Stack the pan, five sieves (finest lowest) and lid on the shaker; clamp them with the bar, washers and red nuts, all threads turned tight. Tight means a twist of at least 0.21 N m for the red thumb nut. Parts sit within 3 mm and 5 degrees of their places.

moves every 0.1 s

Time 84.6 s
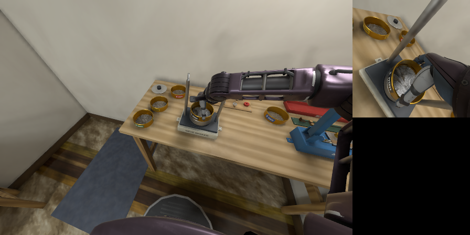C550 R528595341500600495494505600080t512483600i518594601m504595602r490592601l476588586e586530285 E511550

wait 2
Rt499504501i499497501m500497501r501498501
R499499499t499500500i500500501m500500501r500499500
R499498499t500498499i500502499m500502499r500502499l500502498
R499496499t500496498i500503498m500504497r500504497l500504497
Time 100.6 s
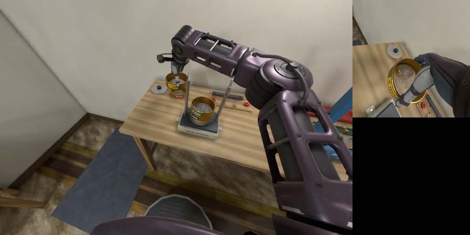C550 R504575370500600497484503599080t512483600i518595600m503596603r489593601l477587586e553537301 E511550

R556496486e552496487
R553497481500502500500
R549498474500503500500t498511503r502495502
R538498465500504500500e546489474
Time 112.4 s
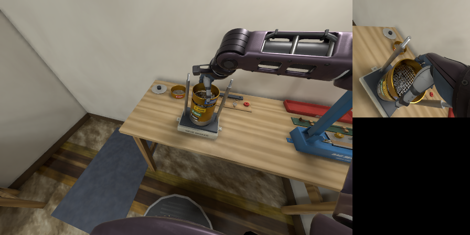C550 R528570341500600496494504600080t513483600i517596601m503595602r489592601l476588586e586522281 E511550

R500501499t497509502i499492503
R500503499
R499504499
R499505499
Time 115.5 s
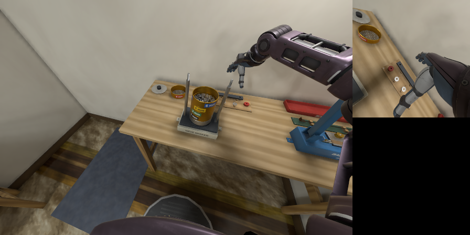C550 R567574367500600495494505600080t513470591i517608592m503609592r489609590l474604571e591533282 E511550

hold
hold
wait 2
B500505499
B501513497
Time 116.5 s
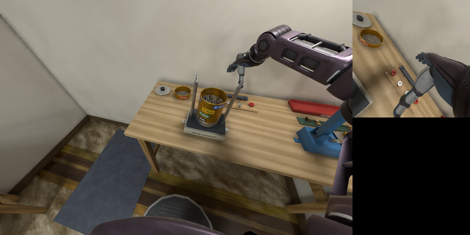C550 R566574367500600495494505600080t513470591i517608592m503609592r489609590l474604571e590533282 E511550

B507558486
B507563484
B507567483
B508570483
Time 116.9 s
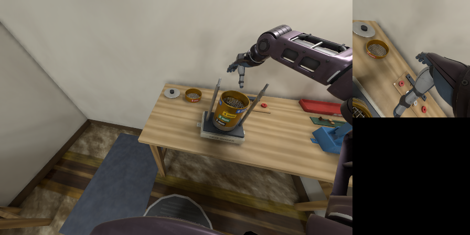C550 R567574367500600495494505600080t513470591i517608592m503609592r489609590l474604571e590533282 E511550

B509571483
B509572482
B508569482
B507566484
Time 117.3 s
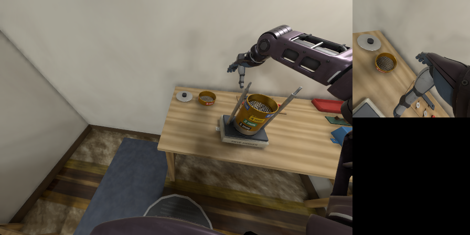C550 R567574367501600495494505600080t513470591i517608592m503609592r489609590l474604571e591533281 E511550

B507562484
B506557486
B505549489
B504540491
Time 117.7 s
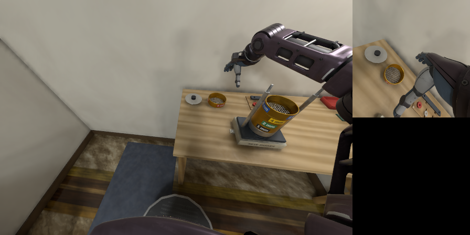C550 R563574368501600495494505600080t513470591i517608592m503609592r489609590l474604571e586533284 E511550

B503529492
B502518495
B501509498
hold
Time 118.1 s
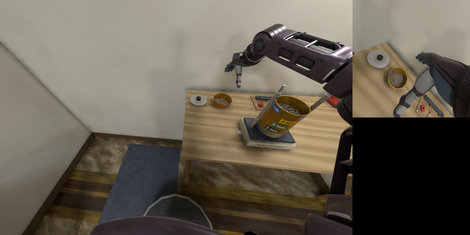C550 R563574367500600495494505600080t513470591i517608592m503609592r489609590l474604571e585533284 E511550

hold
hold
E488497
E461490
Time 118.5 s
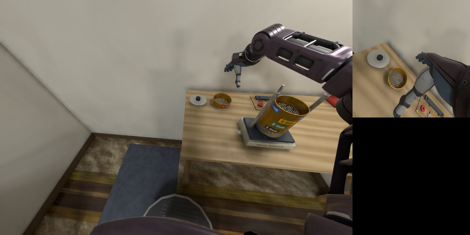C549 R561574368500600496493504600080t513470591i517608592m503609592r489609590l474604571e583533285 E511550

E428482
E403476
E396475
E411478
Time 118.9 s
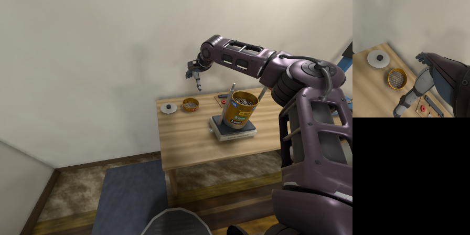C545 R512576379502600496461505592080t513470591i517608592m503609592r489609590l474604571e561535308 E491545

E443486
hold
hold
hold
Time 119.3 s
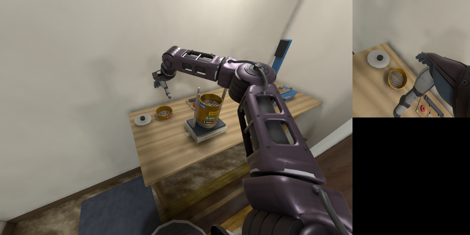C542 R483577378503600496444505582080t513470591i517608592m503609592r489609590l474604571e544536318 E480542

hold
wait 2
R498506501500503500500
R496513504500506500500
R494521507500510500500
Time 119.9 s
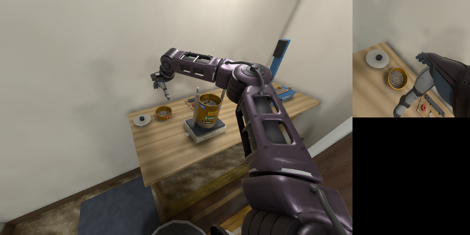C542 R482579379502600496447505584080t513470591i517608592m503609592r489609590l474604571e542537318 E480542

R493525509501514500500
R493527509501517500500
R493526509501519500500
R494528510500520500500
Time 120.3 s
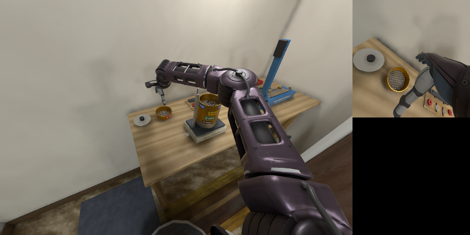C542 R479590383501600496467504594080t513470591i517608592m503609592r489609590l474604571e536540320 E480542

R495530511500520500500
R496534511501519500500e486517503
R497535512501519500500e484520502
R500536511501517500500e485521502
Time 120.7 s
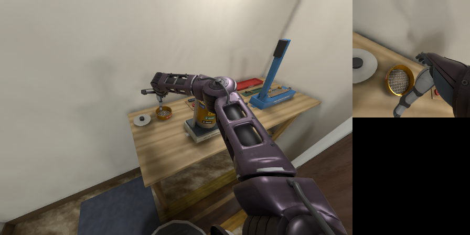C542 R478603388500600496494504600080t513470591i517608592m503609592r489609590l474604571e526547320 E480542

R502535509500515500500
R502528506501510500500
R501520502501505500500
R500510500
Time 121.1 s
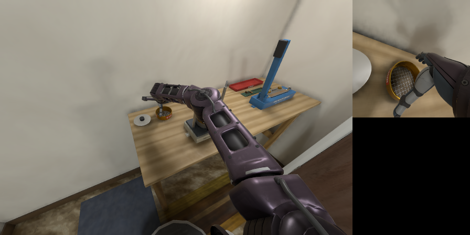C542 R479615391499600496509504600080t513470591i517608592m503609592r489609590l474604571e520555320 E480542

R500503499
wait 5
R499501499
hold
hold
hold
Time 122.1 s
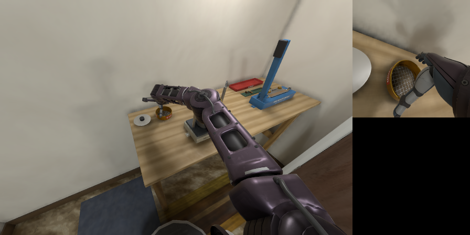C542 R479615391499600497509503600080t513470591i517608592m503609592r489609590l474604571e520555320 E480542

R499506499t500505504i500494505m500495504r500494504l501496505
R499511499
R499510499i500493505m500495504r500494504l501496505
Rm500496503r500496503l501497503
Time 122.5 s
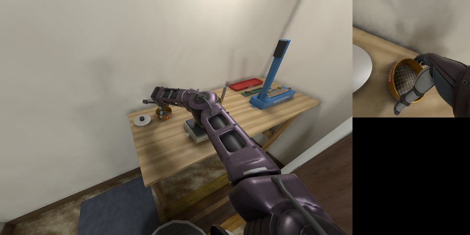C542 R479619391499600497509503600080t513475595i517601597m503603597r489603594l476600576e519557320 E480542

hold
Rt500502501
Ri500499500
Ri500494503m500496503r500495503l500496504
R500501499t500504502m500495503
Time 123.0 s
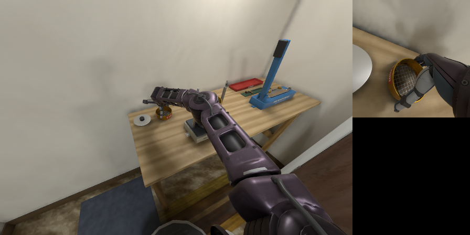C542 R479618391499600497509503600080t513478596i517597599m503599600r489598597l476596580e519557320 E480542

Rt500505503m500495503r500495503l500495504
Ri500503499m500495503r500496503l500496503
R499501499t500500501m500496503r500496503l500496503
Rt500499500i501500500m500500499r500496502l500497502
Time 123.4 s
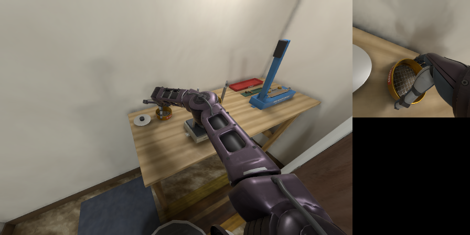C542 R479619392499600497509503600080t513479598i517599599m503595603r489593601l476591584e519557320 E480542

Rt500505502i500496502m500499500
Rt500511504i500493503m500498500
Rt500514505i500493503m500496501r500498501
Rt499511504m500495501r500497501
Rt499513504i500491503m500492502r501496501l500498502
R499500499
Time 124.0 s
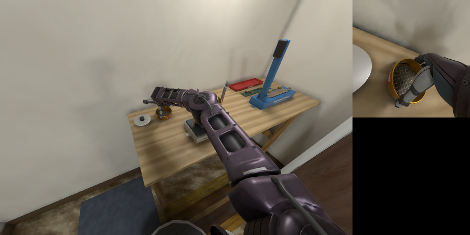C542 R479619392499600497509503600080t513483600i518595601m503595602r489592601l476589585e519557320 E480542

R499492499i499492503m500493502
R500482499i499493503
R504467498
R510456495
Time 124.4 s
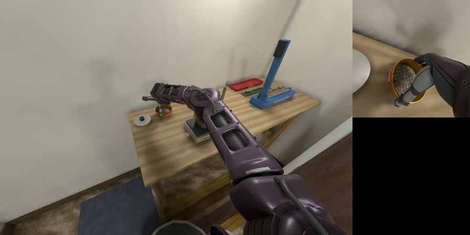C542 R479612391499600497509503600080t514483600i518596601m503595603r489592601l477586587e521553320 E480542

R518449492500499500500e538467501
R525450490500497499500t497511503e544467498
R532453488499495499500e551472495
R536455487499494500500e555477492
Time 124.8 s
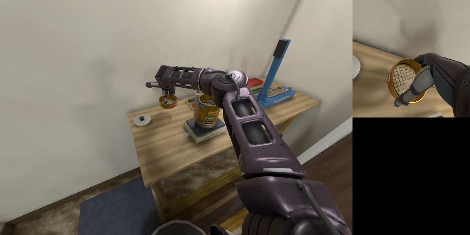C542 R489592388500600497506503600080t514483600i518596601m503595603r489592601l477586587e535540319 E480542

R538456486499491500500e558481487
R539458485500488500500e557486485
R540460485500486500500e555489482
R542462487500486500500
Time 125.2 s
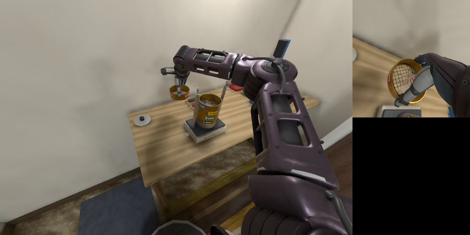C542 R505574383500600497490503599080t514483600i518596601m503595603r489592601l477586587e555532314 E480542

R546466487499489500500t497510502m501492501r501495502
R549472486499493500500
R548481477500495500500
R543490467t496509502i500491503m501492502r501493502
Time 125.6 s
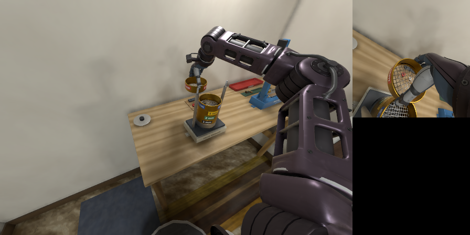C542 R525563377500600497478503598080t514484601i518596600m503596602r489593601l477586587e572531306 E480542

R535499461500498499500
R526506462499498499500e541517470
R515511471499498500500
R507512482499499500500
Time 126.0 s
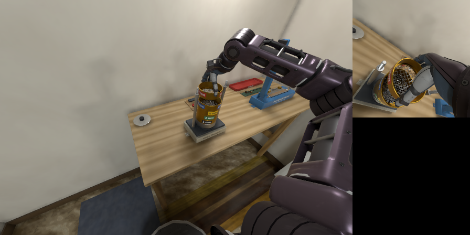C542 R537564363500600498475503597080t513484600i518595601m504595603r489592601l477586587e586536296 E480542

R501509492
hold
hold
hold
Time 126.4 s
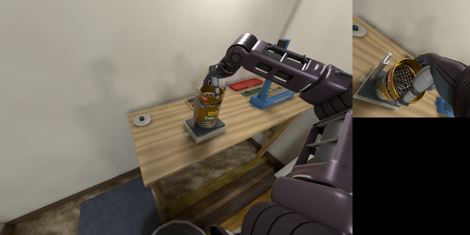C542 R538566361501600497475503597080t513484600i518595601m504595603r489592601l477586587e588537294 E480542

hold
hold
R498501499
hold
hold
Rt497508502i499492503r501492502
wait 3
R498501498499500500500
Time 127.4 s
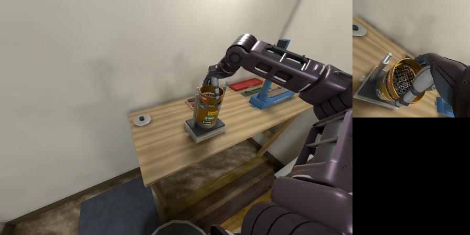C542 R537566361501600497475503597080t513483600i518595601m504595603r489592601l477586587e588537294 E480542

R499503498
R499505498
R499506499
R498507499
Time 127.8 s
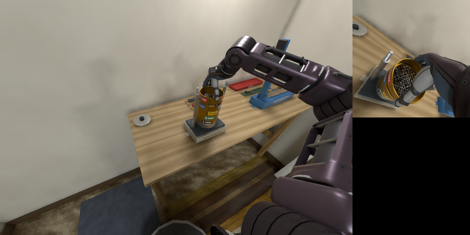C542 R538568361501600496475504597080t513483600i518595601m504595603r489592601l477586587e588538294 E480542

R498508499
R498507499
R498504499
Rt498508502m500492502
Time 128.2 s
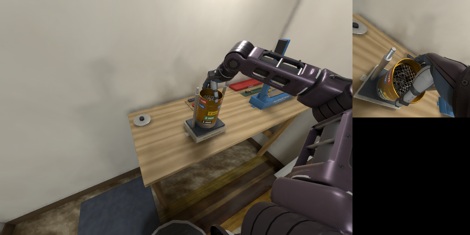C542 R537571361501600496475504597080t513483600i518595601m504595603r489592601l477586587e588539294 E480542

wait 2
Rt499504501i499496502m500496501r500496501
R498500499t499500500i501500500m501500500r500501500l500501500
R498499499t500498499i500502499m500502499r500502499l500502499
R498497499t499496498i500504497m500504497r500504497l500503498
R498492499t502492494i500510492m500511491r501511492l499513489
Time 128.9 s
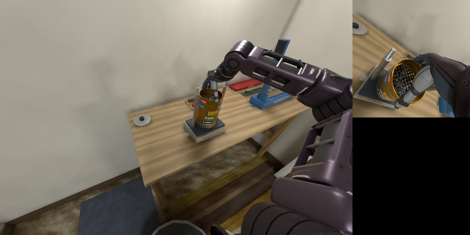C542 R537570361501600496475504597080t513480599i518598599m504597602r489594600l477588586e588538295 E480542

R499487499t499489490i500511491m500511490r501513491l498516486
R499481499t499492493i500507494m500508493l498513488
R498477499t499497496i499503498r500506495e502493495
R498480498l500502497e502492495
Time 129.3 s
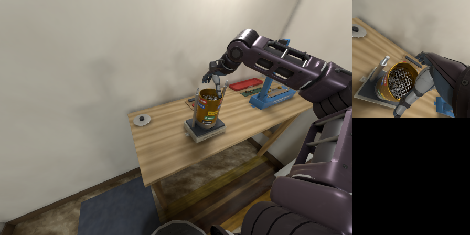C542 R537563361501600496475504597080t513470590i518608591m504608592r490607591l475603573e587535295 E480542

R498485498e503495495
R499493499l500501499
hold
hold
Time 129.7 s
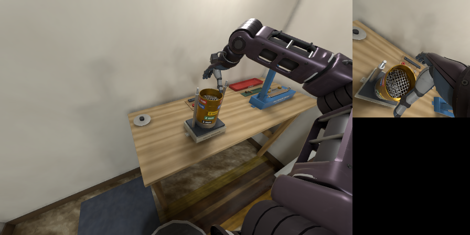C542 R538559361501600496475504597080t513470590i518608591m504608592r490609589l474604571e586532294 E480542

R498500499
hold
hold
R492502495500499500500t500503504i500494505m500495505r500494505l502495506e506503495
R484504491500498500500t500510509i500488509m500489509r500488509l502490510e505501495
